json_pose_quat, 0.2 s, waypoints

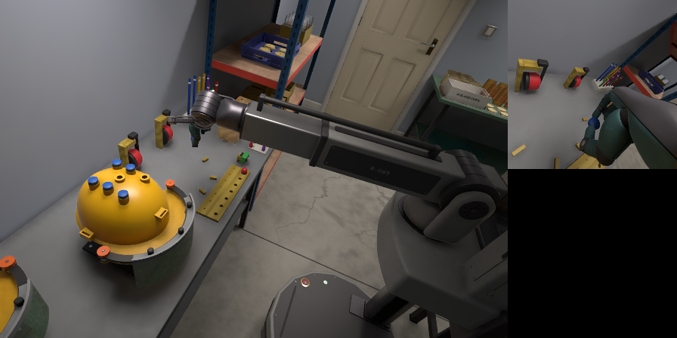R 769 14 223, 3 -4 -100, 59 -81 5, 1, tips 18 32 104, 18 63 105, 7 33 70, -8 28 64, -17 31 57. Base. Camera 395 671 782, 18 -74 -65, -91 -38 18
{"arm": {"position": [0.769, 0.014, 0.223], "rotation": [0.024, 0.951, 0.308, 0.008], "gripper": 0.001, "thumb": [0.018, 0.032, 0.104], "index": [0.018, 0.063, 0.105], "middle": [0.007, 0.033, 0.070], "ring": [-0.008, 0.028, 0.064], "little": [-0.017, 0.031, 0.057]}, "base": [0.000, 0.000, 0.000]}

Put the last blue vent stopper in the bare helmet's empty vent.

{"arm": {"position": [0.763, 0.061, 0.252], "rotation": [0.021, 0.951, 0.310, 0.009], "thumb": [0.018, 0.034, 0.102], "index": [0.019, 0.057, 0.103], "middle": [0.007, 0.032, 0.071], "ring": [-0.008, 0.028, 0.063], "little": [-0.016, 0.030, 0.058]}, "base": [0.000, 0.000, -0.001]}
